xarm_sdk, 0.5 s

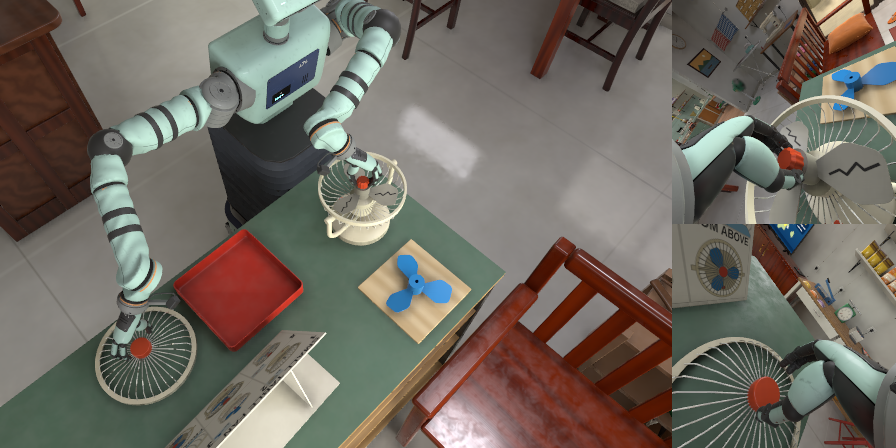R 415 -736 93, 0 0 -100, 23 -97 0, 58, tips 13 4 105, 18 75 106, 3 75 106. L 492 -92 180, 0 0 -100, -72 -70 0, 26, tips 13 -19 104, 18 -58 105, 3 -58 105. Base. Camera 1000 -688 1230, -38 37 -85, 69 72 1
right.set_servo_cartesian([414.6, -735.5, 92.9, -179.8, 0.0, 13.0])
right.set_gripper_position(616)
right.move_thumb(12.7, 4.0, 104.6)
right.move_index(18.1, 74.9, 105.7)
right.move_middle(3.3, 75.1, 105.7)
left.set_servo_cartesian([492.0, -92.2, 180.3, -180.0, 0.3, -45.7])
left.set_gripper_position(278)
left.move_thumb(12.8, -19.1, 104.5)
left.move_index(18.4, -57.8, 105.2)
left.move_middle(3.5, -58.2, 105.3)
base.move(0.0, 0.0, 0.0)

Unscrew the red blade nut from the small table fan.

right.set_servo_cartesian([414.7, -735.1, 93.0, -179.8, 0.0, 13.0])
right.move_thumb(12.8, 4.3, 104.6)
right.move_index(18.0, 75.9, 105.6)
right.move_middle(3.3, 74.9, 105.7)
left.set_servo_cartesian([490.9, -92.2, 179.2, -180.3, 0.2, -90.9])
left.set_gripper_position(387)
left.move_thumb(12.7, -14.9, 104.5)
left.move_index(18.1, -63.4, 105.1)
left.move_middle(3.5, -63.6, 105.3)
base.move(0.0, -0.2, 0.0)
